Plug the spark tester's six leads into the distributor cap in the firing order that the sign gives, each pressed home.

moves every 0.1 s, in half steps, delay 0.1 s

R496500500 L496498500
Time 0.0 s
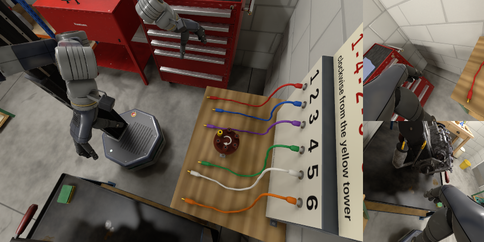C564 R428616293513599501438509422096t515488623i521606624m504606625r487607622l472604602e395595372 L495627391508599490423499437096t515512623i521394624m504394625r487393622l472396602e454574455

hold
Li501500500r500511501l500502501
Li502500500m501500500r500542494l502524507
Lm502500500r502564467l506554496
R498498498 Li502500500r503552447l507562468
Lr502523454l504539454
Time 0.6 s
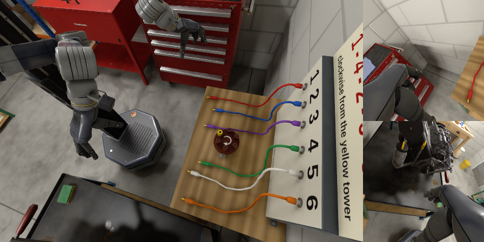C564 R428616293513599501438509422096t515488623i521606624m504606625r487607622l472604602e395595372 L495627391508599490423499437096t515512623i523394624m505394625r488449604l476436606e454574455

Lr501504475l502512462
Lr500500493
R496500500 Lr500500498
Lr500500498l500500498
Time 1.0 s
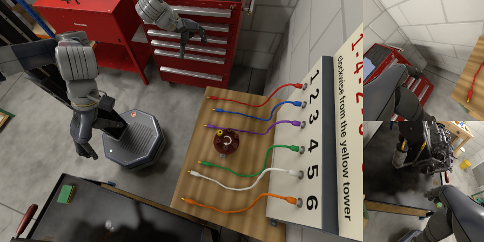C564 R428616293513599501438509422096t515488623i521606624m504606625r487607622l472604602e395595372 L495627391508599490423499437096t515512623i524395624m506394625r490460567l479461561e454574455

Ri501500500r500489501l500498501
Ri502500500m501500500r500458494l502476507 Lr500500499
Rm502500500r502436467l506446496
Rm502500500r503448447l507438468
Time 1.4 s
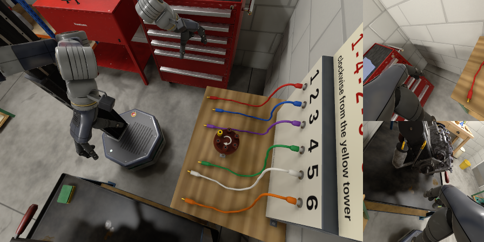C564 R428616293513599501438509422096t515488623i522605624m504606625r487579621l473590608e395595372 L495627391508599490423499437096t515512623i524395624m506394625r490460566l478461560e454574455

Ri501500500r502475456l504461454
Rl502488462
hold
Rr500501495l501500494
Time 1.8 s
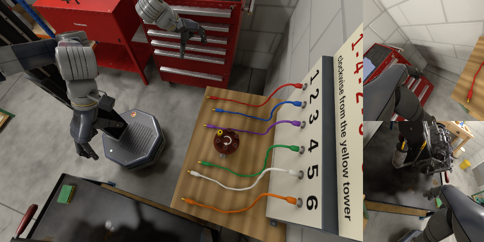C564 R428616293513599501438509422096t515488623i524605624m506606625r490539571l478539563e395595372 L495627391508599490423499437096t515512623i524395624m506394625r490460566l478461560e454574455

Rr500500498l500500498 B503500501
Rr500500498 B511498504
Rr500500498 L500500498 B521497508
Rr500500498 B531495512
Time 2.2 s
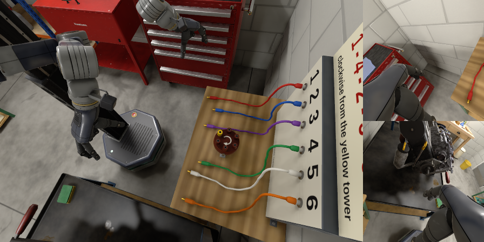C564 R431616293514599501439509422096t515488623i524605624m506606625r490539568l479539560e397595371 L497627391508599490423500436096t515512623i524395624m506394625r490460566l478461560e455574455

B539494515
Rr500501499 B545494517
B549494518
B550493518
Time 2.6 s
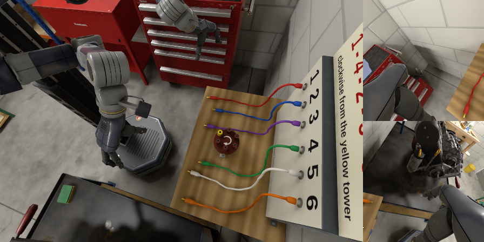C564 R451616286513599502442509419096t515488623i524605624m506606625r490540566l478539560e411595364 L513628387508599490426499433096t515512623i524395624m506394625r490460566l478461560e466574450

B548493518
B545494517
B540495515
B532496512
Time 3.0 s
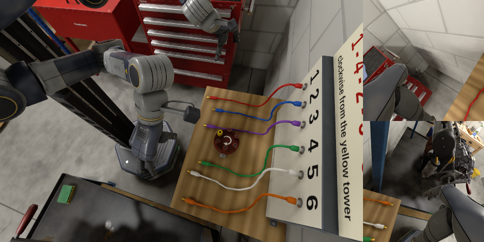C564 R474616281513599503447509416096t515488623i524605624m506606625r490540566l478539560e430595356 L530628385509599491430499429096t515512623i524395624m506394625r490460566l478461560e480574445

B522497509
B512498505
hold
hold
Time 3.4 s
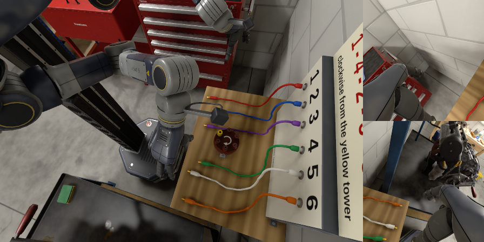C564 R484616279513599503449509415096t515488623i524605624m506606625r490540566l478539560e440595353 L537628385509599491432499427096t515512623i524395624m506394625r490460566l478461560e487574444

hold
hold
hold
hold
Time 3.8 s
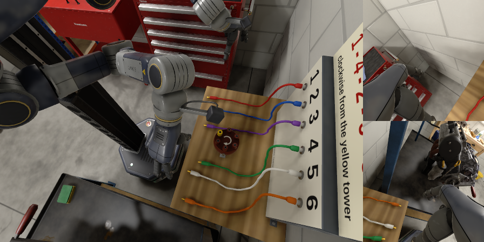C564 R482616279513599503449509415096t515488623i524605624m506606625r490540566l478539560e440595353 L536627385509599491432499427096t515512623i524395624m506394625r490460566l478461560e487574443

hold
hold
hold
hold
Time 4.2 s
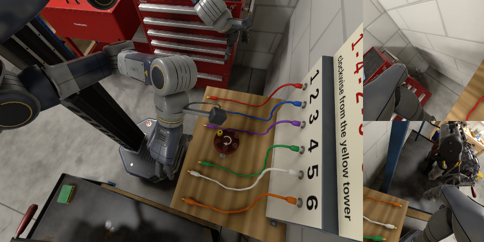C564 R483616279513599503449509415096t515488623i524605624m506606625r490540566l478539560e440595353 L536628385509599491432499427096t515512623i524395624m506394625r490460566l478461560e487574443

R510490479490494499500t500507501i500490501m500493500 L501508494500506496500t500493501i500510501m500508500
R526480458476488498500t500512501i500485501m500488500 L505520490503514492500t500488501i500515501m500512500
R539464439462482497500t500512501i500486500m500488500 L505530484503520488500t500488501i500514500m500512500
R548450426452476496500t500513500i500489500m500488500 L504536478501526486500t500487500i500511500m500512500
